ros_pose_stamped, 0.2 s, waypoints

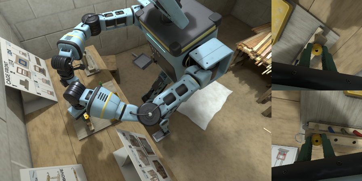R 606 -97 131, -1 0 -100, -37 93 1, 23. L 606 96 132, 1 -1 -100, 92 38 1, 24. Base. Camera 582 553 886, -29 -51 -81, -88 48 1
right_pose: {position: {x: 0.6060, y: -0.0971, z: 0.1315}, orientation: {x: 0.189, y: -0.982, z: -0.002, w: 0.002}}
right_gripper: {position: 0.0231}
left_pose: {position: {x: 0.6058, y: 0.0957, z: 0.1324}, orientation: {x: 0.556, y: 0.831, z: 0.000, w: 0.006}}
left_gripper: {position: 0.0244}
base: {forward: 0.0000, left: 0.0000, turn_left: 0.000}

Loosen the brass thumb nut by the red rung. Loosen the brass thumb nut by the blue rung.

right_pose: {position: {x: 0.6061, y: -0.0972, z: 0.1322}, orientation: {x: 0.168, y: -0.986, z: -0.002, w: 0.003}}
right_gripper: {position: 0.0448}
left_pose: {position: {x: 0.6056, y: 0.0956, z: 0.1324}, orientation: {x: 0.573, y: 0.819, z: 0.001, w: 0.006}}
left_gripper: {position: 0.0432}
base: {forward: -0.0002, left: 0.0002, turn_left: 0.000}
